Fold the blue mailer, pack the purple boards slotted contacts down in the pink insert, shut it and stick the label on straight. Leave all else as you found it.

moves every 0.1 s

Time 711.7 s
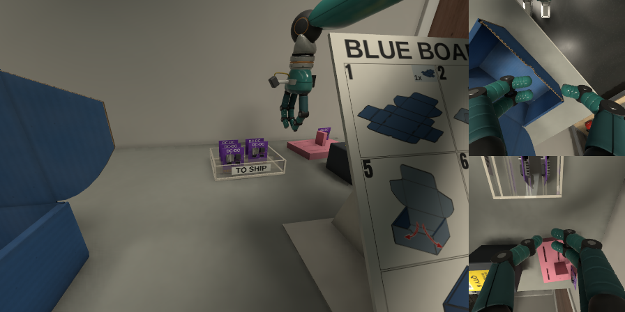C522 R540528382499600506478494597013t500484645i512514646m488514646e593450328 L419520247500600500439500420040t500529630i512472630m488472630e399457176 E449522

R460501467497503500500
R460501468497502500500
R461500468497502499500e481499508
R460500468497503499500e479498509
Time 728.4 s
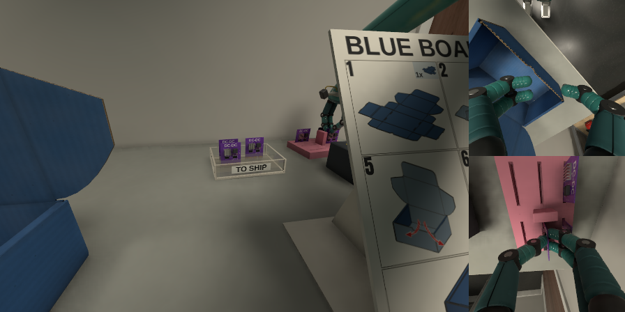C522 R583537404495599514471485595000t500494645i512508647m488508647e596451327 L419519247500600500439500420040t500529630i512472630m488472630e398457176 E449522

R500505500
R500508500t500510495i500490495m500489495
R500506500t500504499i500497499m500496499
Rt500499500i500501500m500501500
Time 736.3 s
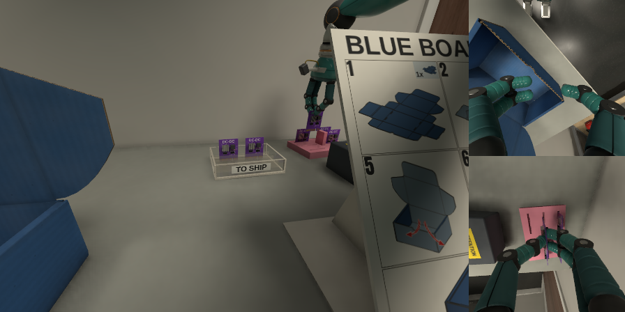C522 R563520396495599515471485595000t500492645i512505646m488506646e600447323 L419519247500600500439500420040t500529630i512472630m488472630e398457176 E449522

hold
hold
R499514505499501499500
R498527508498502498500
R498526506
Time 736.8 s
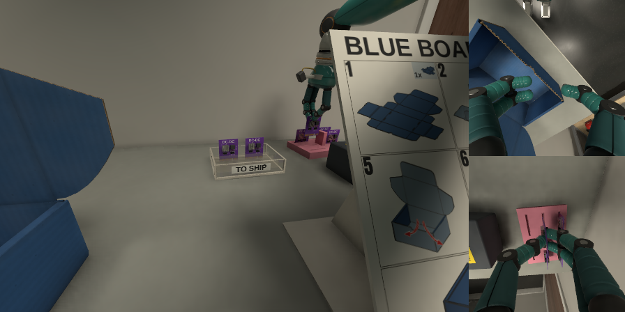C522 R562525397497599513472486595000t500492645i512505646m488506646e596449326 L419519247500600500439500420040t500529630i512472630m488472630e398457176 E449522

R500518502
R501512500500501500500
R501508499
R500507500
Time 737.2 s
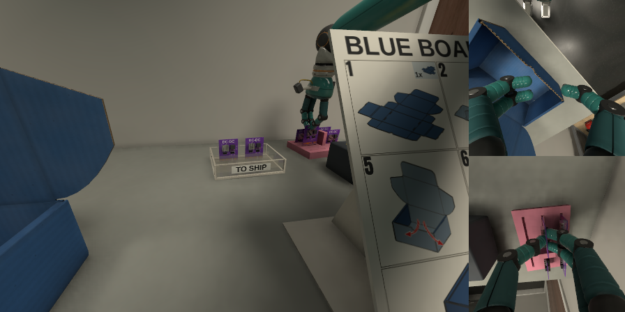C522 R562532398498599513474487596000t500492645i512505646m488506646e595450327 L419519247500600500439500420040t500529630i512472630m488472630e398457176 E449522

R499507500
R499507500
R500507500
hold
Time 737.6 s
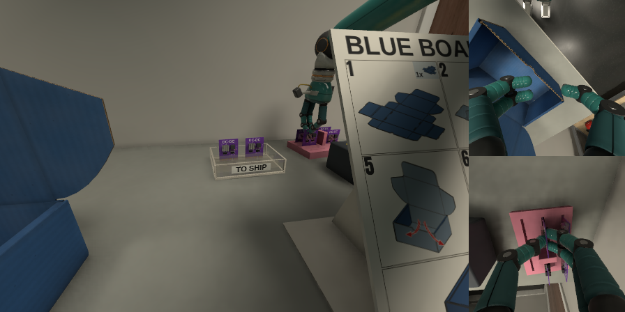C522 R562536398498599513474487596000t500492645i512505646m488506646e594451328 L419519247500600500439500420040t500529630i512472630m488472630e398457176 E449522

hold
hold
R500504500
R500508500t500511494i500491496m500492496
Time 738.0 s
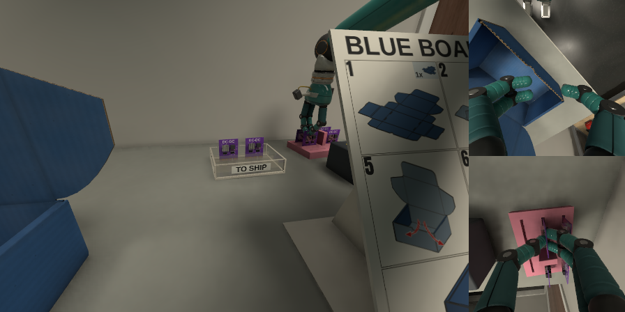C522 R562537398498599513474487596000t500492645i512505646m488506646e594451328 L419519247500600500439500420040t500529630i512472630m488472630e398457176 E449522

R500506500t500504498i500497499m500497499
Rt500499500i500501500m500501500
Rt500498500i500502500m500502500
Rt500497500i500504500m500503500
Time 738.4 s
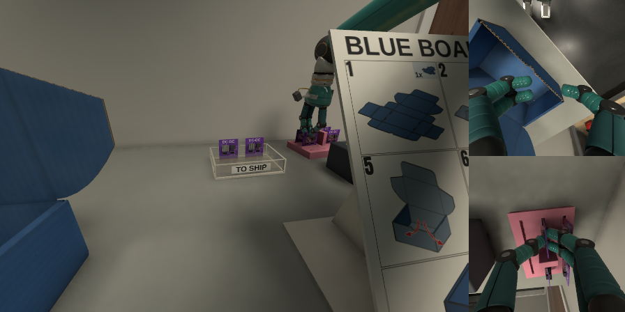C522 R562538398498599513474487596000t500490645i512507646m488508646e594451329 L419519247500600500439500420040t500529630i512472630m488472630e398457176 E449522

Rt500496500i500504500m500504500
Rt500493501i500507500m500506500
Rt500492501
Rt500493501
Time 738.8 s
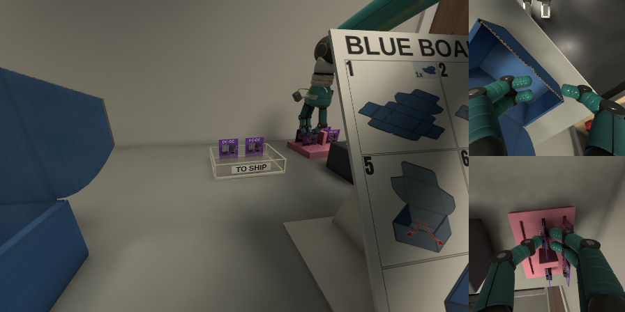C522 R562538398498599513474487596011t500485645i512513646m488513646e594452329 L419519247500600500439500420040t500529630i512472630m488472630e398457176 E449522

Rt500497500
R500498500t500502500
R500487500
R499476499
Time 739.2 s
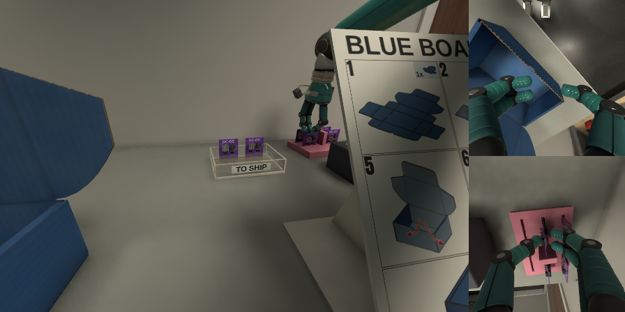C522 R562534398498599513474487596013t500484645i512514646m488514646e594451328 L419519247500600500439500420040t500529630i512472630m488472630e398457176 E449522

R492476495
R483482490498501500500
R472490484497502499500
R462497479496503499500
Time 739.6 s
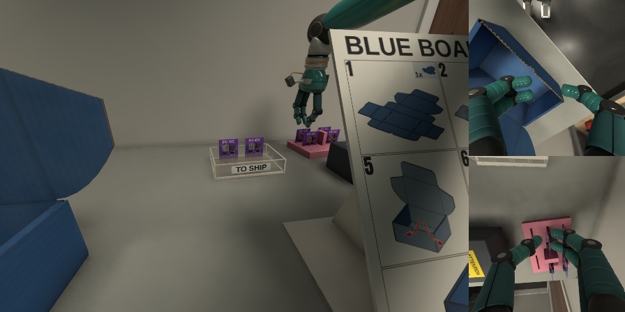C522 R553528392499600510476490596013t500484645i512514646m488514646e595449327 L419519247500600500439500420040t500529630i512472630m488472630e398457176 E449522

R459500477495503499500
R459500477495503500500
R460500477495503500500e484501509
R461500477495503499500
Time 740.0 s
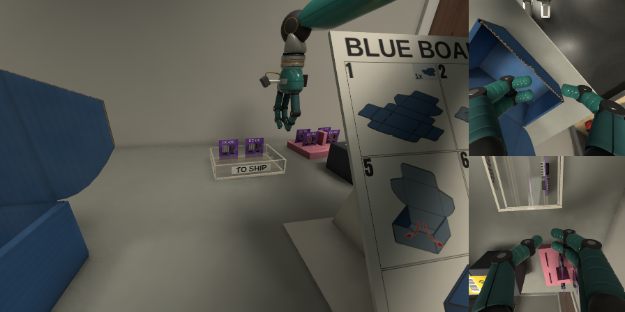C522 R535528382499600503480497598013t500484645i512514646m488514646e589451331 L419520247499600500439500420040t500529630i512472630m488472630e398457176 E449522

R467501481
R476506485498501500500
R487502493
R496500498
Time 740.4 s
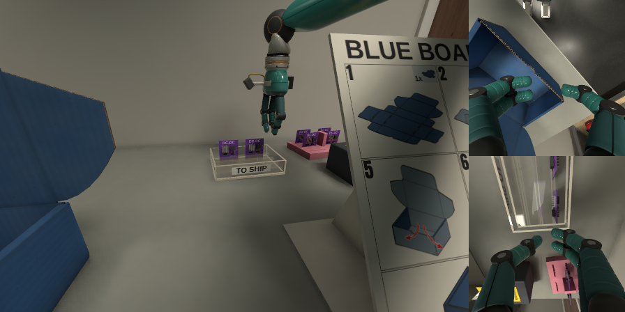C522 R526529377500600500482500598013t500484645i512514646m488514646e585452334 L419520247500600500439500420040t500529630i512472630m488472630e399457176 E449522

hold
hold
R482501503507500501500
R465503505512500502500
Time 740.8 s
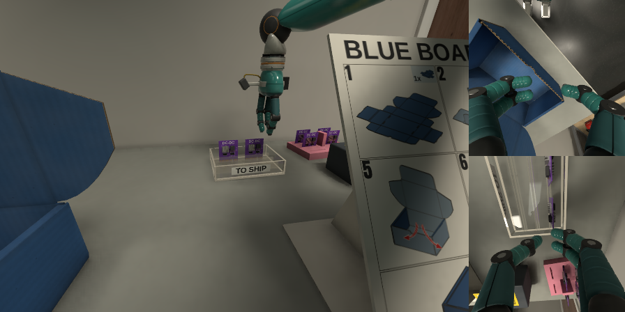C522 R520530377498600507482493598013t500484645i512514646m488514646e583452334 L419520247500600500439500420040t500529630i512472630m488472630e399457176 E449522

R468507503509500501500
R480510502
R491512502
R498513502e493501503
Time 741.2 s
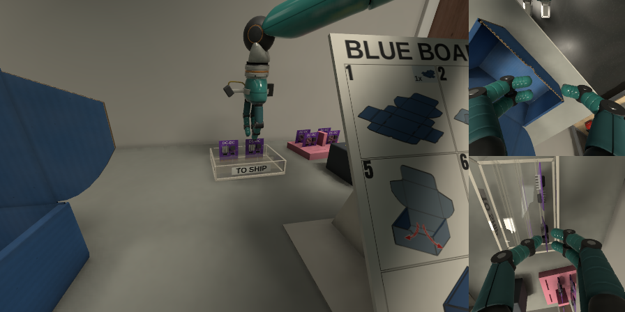C522 R513533379498599512482488598013t500484645i512514646m488514646e577455337 L419520247500600500439500420040t500529630i512472630m488472630e399457176 E449522

R500512501
R499509500
R500503500500500501500
R501502500
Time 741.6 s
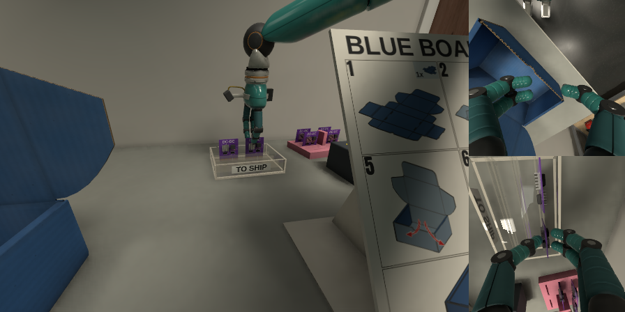C522 R513537379498599512482488598013t500484645i512514646m488514646e576454338 L419519247500600500439500420040t500529630i512472630m488472630e398457176 E449522

hold
Rt500504500i500496500m500497500
Rt500505500m500496500
Rt500505500i500495500m500496500
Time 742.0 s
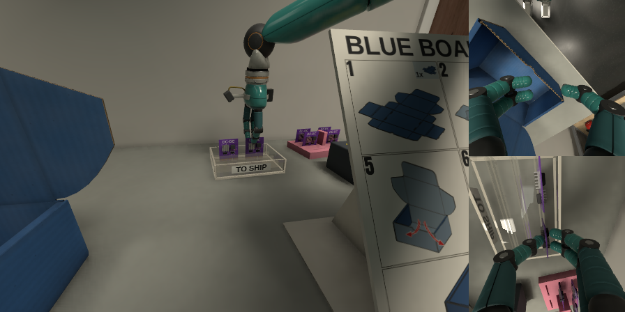C522 R513537379498599512482488598006t500488645i512511646m488512646e576454338 L419519247500600500439500420040t500529630i512472630m488472630e398457176 E449522

Rt500505500i500495500m500496500
Rt500505500i500495500m500496500
Rt500505500i500495500m500496500
Rt500499500i500496500m500495500
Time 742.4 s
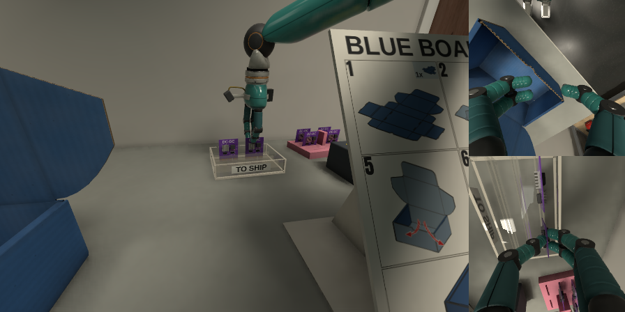C522 R513537379498599512482488598000t500492646i512507647m488508647e576454338 L419519247500600500439500420040t500529630i512472630m488472630e398457176 E449522

R500499500t500503498i500497499m500498499
R500497500t500510495i500493496m500494497
R500495500t500517492i500490495m500492495
R500493500t500517492i500489495m500490495
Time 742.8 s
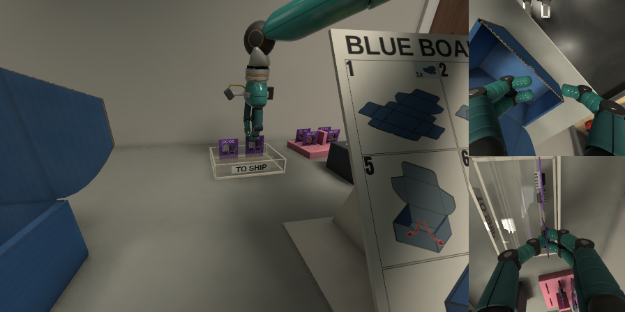C522 R513535379498599512482488598000t500493645i512506646m488507646e576454337 L419519247500600500439500420040t500529630i512472630m488472630e398457176 E449522

R499487500
R499481500i500488494m500489495
R500474500
R502468501
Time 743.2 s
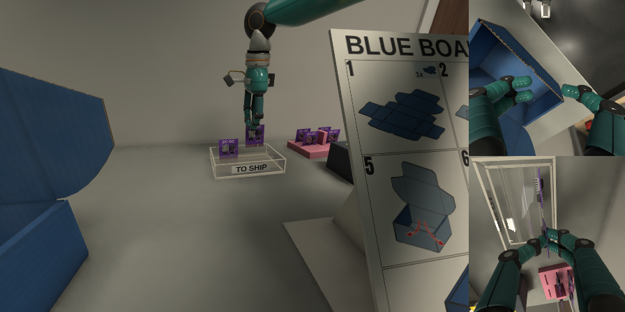C522 R513527379497599512482488598000t500494645i512506646m488507646e578452336 L419519247500600500439500420040t500529630i512472630m488472630e398457176 E449522

R511465503
R524470505
R536481507500499500500
R545494508500498500500
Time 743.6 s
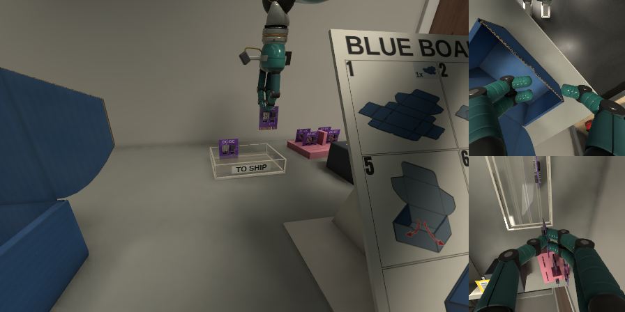C522 R525515381497599512481488597000t500494645i512506646m488507646e586449332 L419519247500600500439500420040t500529630i512472630m488472630e398457176 E449522

R548500509500497500500
R548501509500497500500
R549501509500498499500
R549500508500498499500
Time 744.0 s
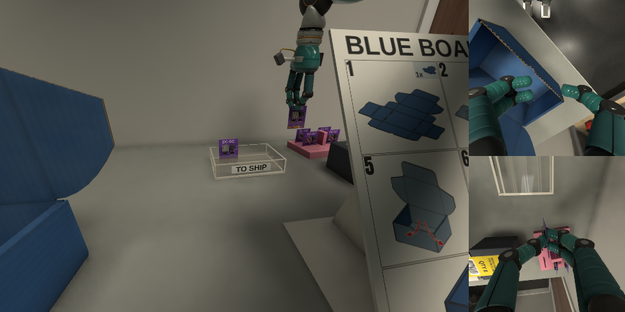C522 R544515385497599512477487597000t500494645i512506646m488507646e597447325 L419519247500600500439500420040t500529630i512472630m488472630e398457176 E449522

R548500508500497500500
R548500509500497500500
R548500509500498500500e515500487
R548500508500498500500
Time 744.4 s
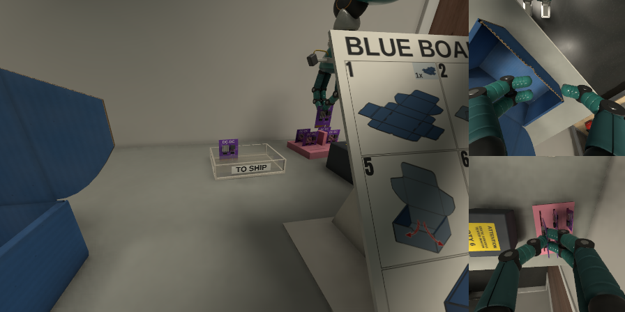C522 R568515389496599512473487596000t500494645i512506646m488507646e605446318 L419519247500600500439500420040t500529630i512472630m488472630e398457176 E449522

R548500508500498500500
R546503508500498500500
R534508506
R521513504
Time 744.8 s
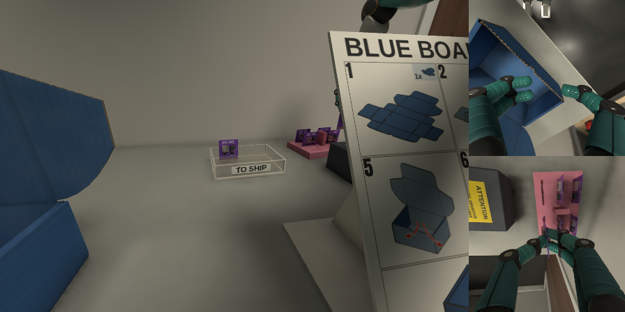C522 R585517392496599512471487595000t500494645i512506646m488507646e608446314 L419520247500600500439500420040t500529630i512472630m488472630e398457176 E449522

R510510502500500499500
hold
hold
hold
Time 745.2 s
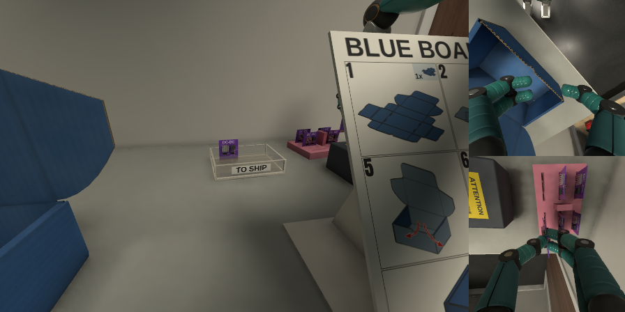C522 R587520393496599512471487595000t500494645i512506646m488507646e608446315 L419520247500600500439500420040t500529630i512472630m488472630e398457176 E449522

R498515503501502500500
R497529506501503500500
R498528505
R500520502
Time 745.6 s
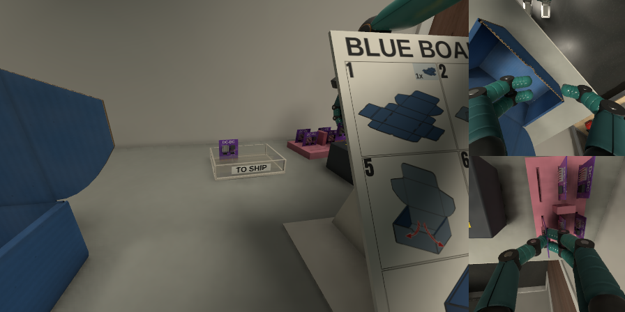C522 R586529394497599513473487596000t500494645i512506646m488507646e605447318 L419520247500600500439500420040t500529630i512472630m488472630e398457176 E449522

R500513500
R500508499
R500506500
R500507500
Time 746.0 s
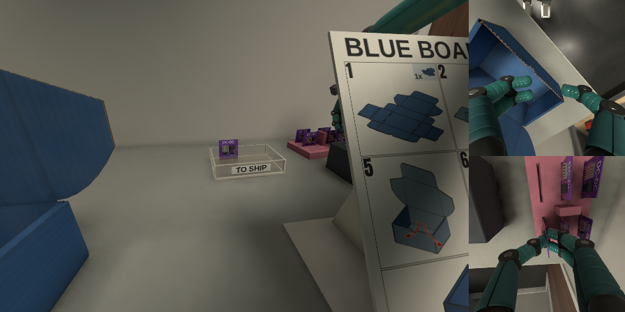C522 R587533394497599513473487595000t500494645i512506646m488507646e604448319 L419520247500600500439500420040t500529630i512472630m488472630e398457176 E449522

R500507500
R500507500
hold
R500501500
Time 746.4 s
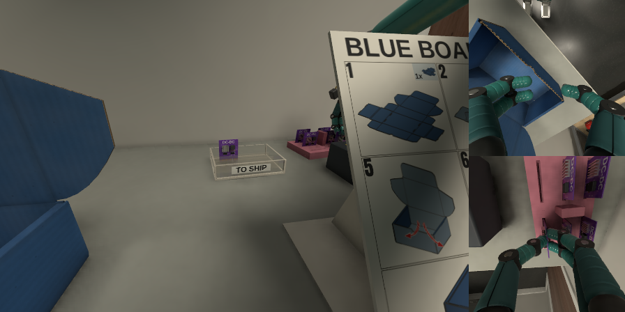C522 R587536394497599513473487595000t500494645i512506646m488507646e604448320 L419520247500600500439500420040t500529630i512472630m488472630e398457176 E449522

hold
hold
R500504500
R500508500t500511495i500491496m500491497
R500506500t500504499i500497499m500497499
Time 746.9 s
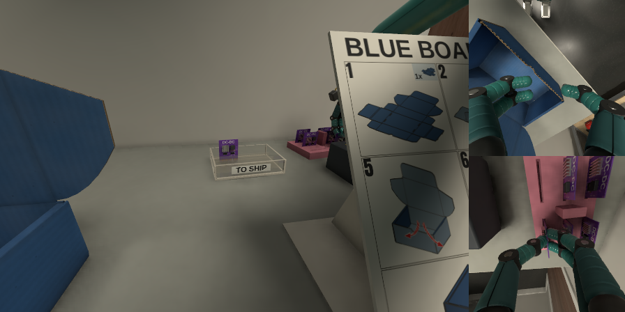C522 R587538395497599513474486595000t500494645i512506646m488507646e603448321 L419520247500600500439500420040t500529630i512472630m488472630e398457176 E449522

Rt500499500i500501500m500501500
Rt500498500i500502500m500502500
Rt500497500i500503500m500503500
Rt500496500i500504500m500504500
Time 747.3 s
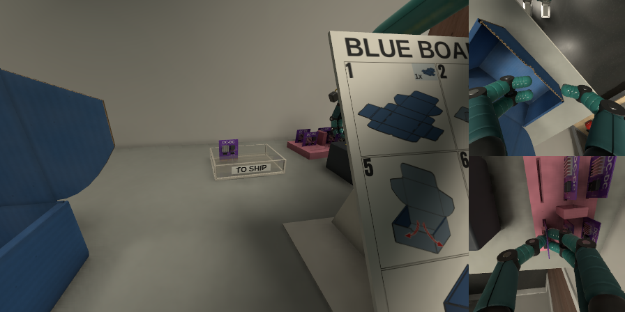C522 R587538394497599513474487595001t500492645i512509647m488510646e603449321 L419520247500600500439500420040t500529630i512472630m488472630e398457176 E449522

Rt500492500i500506500m500506500
Rt500492500m500503500
Rt500494500i500503500m500502500
Rt500499500
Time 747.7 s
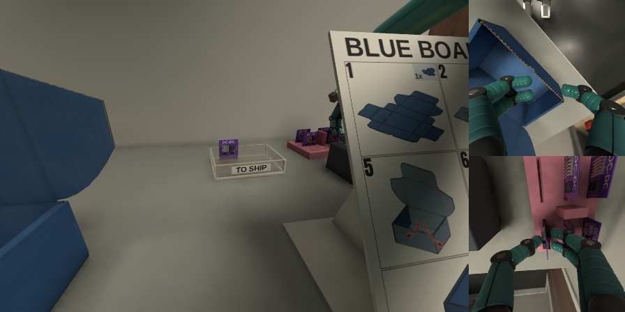C522 R587538394497599513473487595014t500483645i512514647m488514646e603449321 L419520247500600500439500420040t500529630i512472630m488472630e398457176 E449522

R500498500
R500487500
R498476499
R489476497
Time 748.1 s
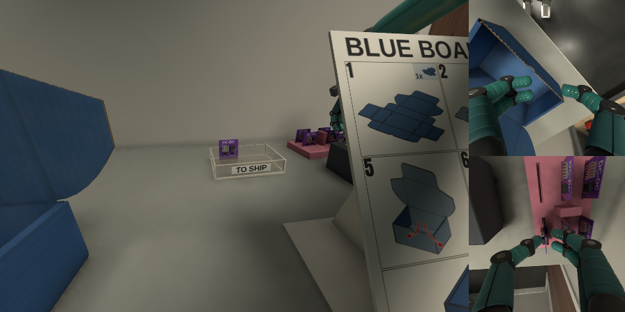C522 R586533394497599513473486595013t500484645i512514647m488514646e605448319 L419520247500600500439500420040t500529630i512472630m488472630e398457176 E449522

R478483495
R463491492499501500500
R453497489498502499500
R450500487497502499500
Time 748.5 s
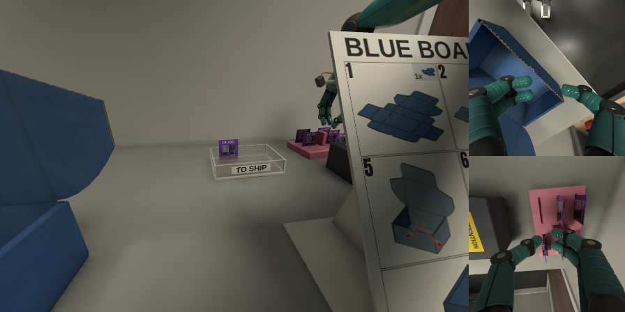C522 R574528391497599512474487596013t500484645i512514647m488514646e604447320 L419520247500600500439500420040t500529630i512472630m488472630e398457176 E449522

R448500487497502500500
R448500487497502500500
R449500487497502499500
R448500487497502499500
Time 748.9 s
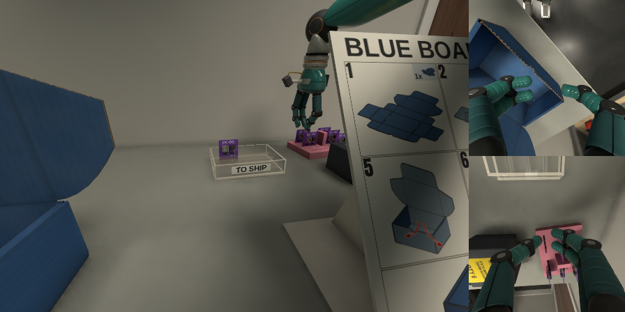C522 R548528384499600507478493597013t500484645i512514647m488514646e596449326 L419520247500600500439500420040t500529630i512472630m488472630e398457176 E449522

R449500487497502500500
R449500487497502500500
R449500488497502500500e468503517 Le500500501
R449500488497501500500e465501516
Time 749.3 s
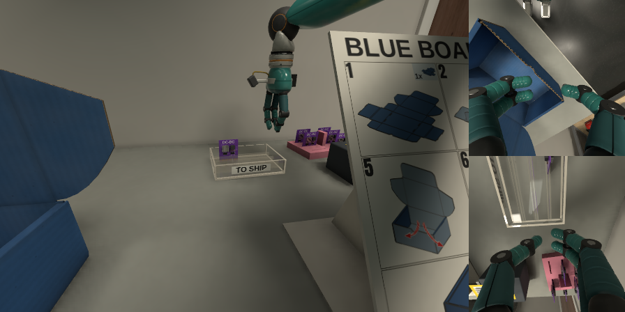C522 R529528379499600503480497598013t500484645i512514647m488514646e584451334 L419520247500600500439500420040t500529630i512472630m488472630e398457176 E449522

R450500487497501500500
R459502489
R470503493
R484503496500500500500
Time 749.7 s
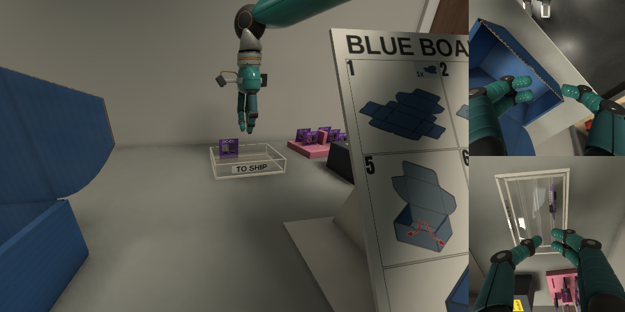C522 R507528374500600500482500598013t500484645i512514647m488514646e571452339 L419519247500600500439500420040t500529630i512472630m488472630e398457176 E449522

hold
hold
hold
hold
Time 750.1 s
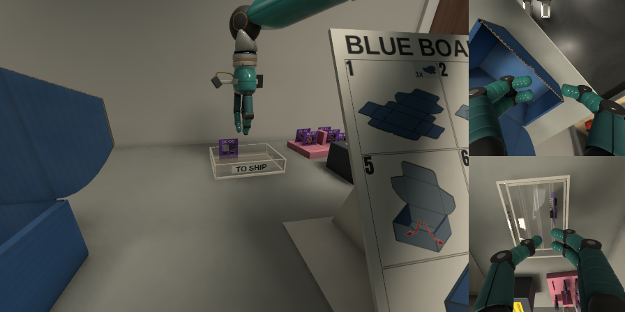C522 R506528373500600500482500598013t500484645i512514647m488514646e570452339 L419519247500600500439500420040t500529630i512472630m488472630e398457176 E449522

hold
R484501501507500501500
R470502501513500502500
R471506501509500502500
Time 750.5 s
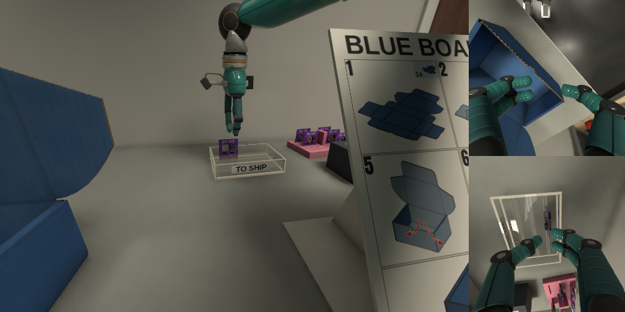C522 R498529374498599511482489598013t500484645i512514647m488514646e567452340 L419519247500600500439500420040t500529630i512472630m488472630e398457176 E448522

R480510502
R490513503
R497512502
R501511500
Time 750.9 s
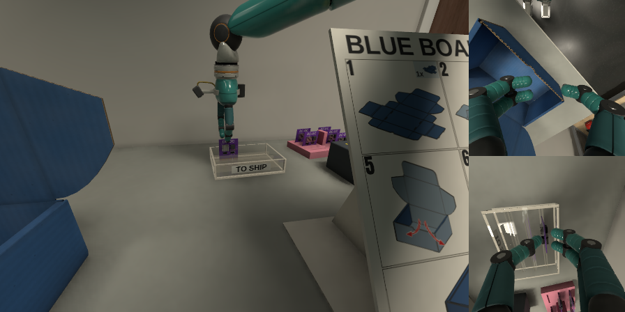C522 R494534375498599512482488598013t500484645i512514647m488514646e562454341 L419519247500600500439500420040t500529630i512472630m488472630e398457176 E449522

R500510499
R500506500
hold
hold
Rt500503500i500496500m500496500
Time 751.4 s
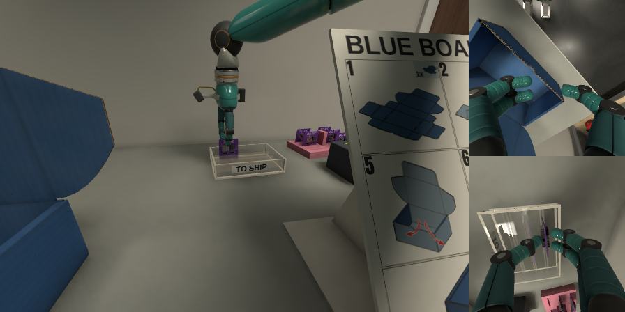C522 R494536375497599512482488598013t500484645i512514647m488514646e562455341 L419519247500600500439500420040t500529630i512472630m488472630e398457176 E449522

Rt500504500i500495500
Rt500504500i500495500m500496500
Rt500504500i500495500m500495500
Rt500504500i500495500
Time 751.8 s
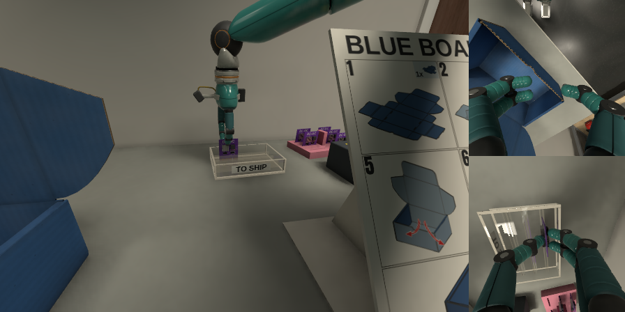C522 R494536375497599512482488598004t500489645i512509647m488510646e562455341 L419519247500600500439500420040t500529630i512472630m488472630e398457176 E449522

Rt500504500i500495500m500495500
Rt500504500m500496500
R500499500t500502499i500497499m500498499
R500497500t500508496i500493496m500494497
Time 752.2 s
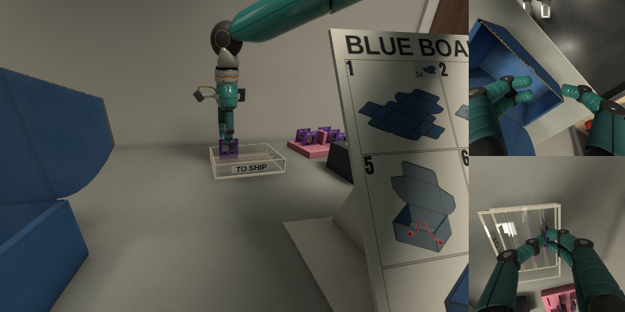C522 R494536375497599512482488598000t500491646i512506647m488507647e562455341 L419519247500600500439500420040t500529630i512472630m488472630e398457176 E449522

R499495500t500514492i500489494m500490494
R499493500t500515492i500489494m500489494
R500488500i500488495m500489495
R500481500
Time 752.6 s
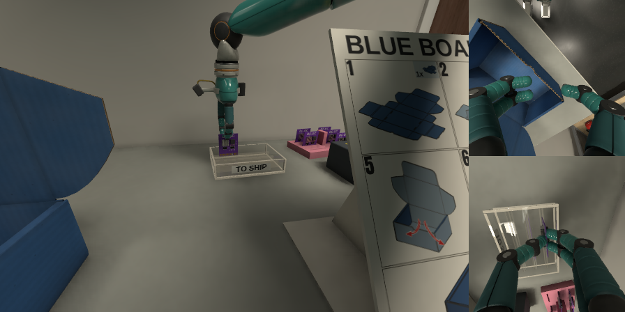C522 R494532375497599512482488598000t500492644i512505646m488506646e562454341 L419519247500600500439500420040t500529630i512472630m488472630e398457176 E449522

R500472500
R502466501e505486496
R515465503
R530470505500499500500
